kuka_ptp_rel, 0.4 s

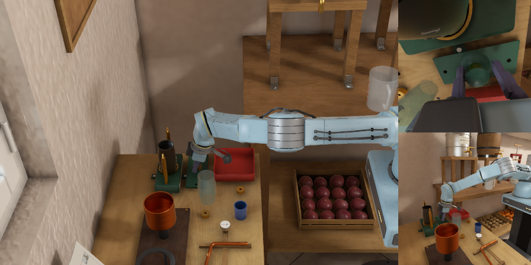R joints -18 79 -59 75 67 64 -75, 725 -111 36, 27 0 -96, 1 -100 0, 46. Torso joints 583. Camera 544 1181 1224, 10 -78 -62, -100 -7 -6

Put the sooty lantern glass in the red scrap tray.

PTP_REL {A1 -0.85, A2 -2.41, A3 -0.59, A4 0.92, A5 -2.48, A6 1.13, A7 0.76}
